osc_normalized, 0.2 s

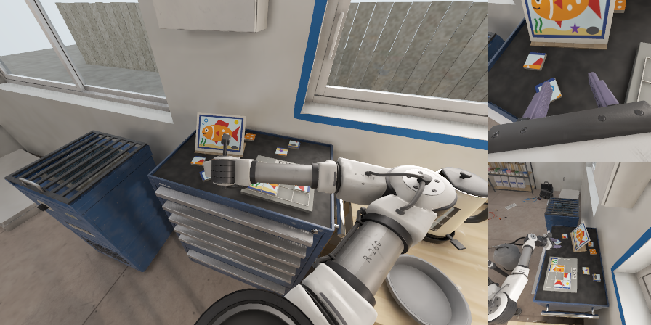R 726 154 1027, 74 26 -62, 33 -95 0, 61. Base. Camera 253 11 1468, 74 9 -66, 13 -99 0

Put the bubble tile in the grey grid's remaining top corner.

[0.001, 0.210, -0.053, -0.009, 0.000, 0.202, -0.11, 0.000, 0.000, 0.000]
